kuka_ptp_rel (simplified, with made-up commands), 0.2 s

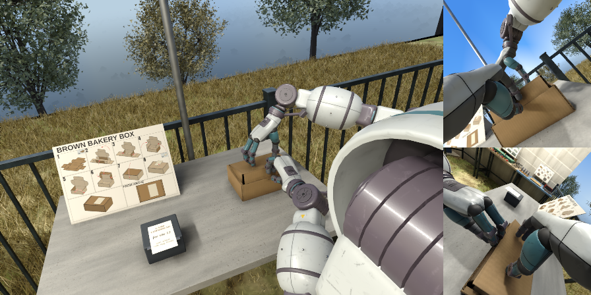R joints 79 27 -55 81 89 -76 -51, 758 -15 132, -2 5 -100, -2 100 5, 81, tips 22 7 154, 30 108 154, 6 108 154. L joints 26 13 -37 117 -48 -46 50, 682 -14 105, 77 1 -64, -64 10 -76, 7, tips 20 -41 153, 30 -69 154, 6 -68 153. Torso joints 490. Base. Camera -52 454 722, 82 -30 -49, -40 -91 -10

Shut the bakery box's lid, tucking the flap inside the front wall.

R: PTP_REL {A1 -0.27, A2 0.03, A3 -0.29, A4 0.26, A5 -0.62, A6 0.19, A7 0.70}
R: GRIP(80.0)
R: SET_index({index_x 1.3, index_y -0.6, index_z -0.1})
L: PTP_REL {A1 -1.21, A2 0.19, A3 -0.20, A4 1.61, A5 -0.43, A6 -0.48, A7 -0.42}
L: GRIP(31.2)
L: SET_index({index_x -0.1, index_y -5.7, index_z -1.5})
L: SET_middle({middle_x -0.2, middle_y -8.7, middle_z 0.2})
